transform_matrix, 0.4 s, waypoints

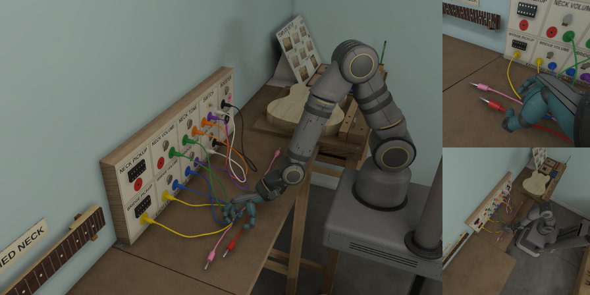R 396 243 46, 2 53 -85, 100 -3 1, 23, tips 14 15 91, 13 64 92, 6 37 62. Base. Camera 89 961 797, 37 -76 -53, -90 -43 -2
matrix: 0.024 0.999 0.023 0.396 0.845 -0.033 0.534 0.243 0.534 0.006 -0.845 0.046; gripper: 0.023; thumb: 0.014 0.015 0.091; index: 0.013 0.064 0.092; middle: 0.006 0.037 0.062
base: 0.000 0.000 0.000

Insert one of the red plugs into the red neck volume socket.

matrix: 0.029 0.999 0.024 0.396 0.841 -0.037 0.539 0.246 0.540 0.005 -0.842 0.040; gripper: 0.024; thumb: 0.014 0.014 0.091; middle: 0.006 0.037 0.063
